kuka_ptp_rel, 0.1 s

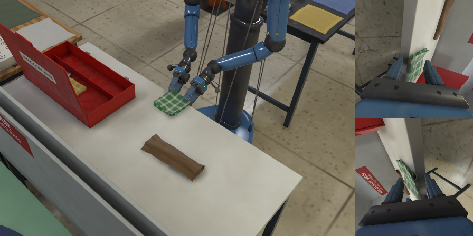R joints -40 -20 81 -93 -21 22, 402 -44 13, 86 27 -44, -45 0 -89, 56. L joints -52 -16 80 -77 -46 11, 405 57 18, 89 0 -45, 45 0 89, 55. Torso joints 827. Base. Camera 1456 917 1305, -52 -46 -72, -68 73 3

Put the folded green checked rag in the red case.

R: PTP_REL {A1 0.35, A2 0.12, A3 0.07, A4 0.31, A5 0.32, A6 -0.51}
L: PTP_REL {A1 -0.08, A2 -0.09, A3 0.11, A4 0.07, A5 -0.05, A6 0.02}
L: GRIP(15.0)
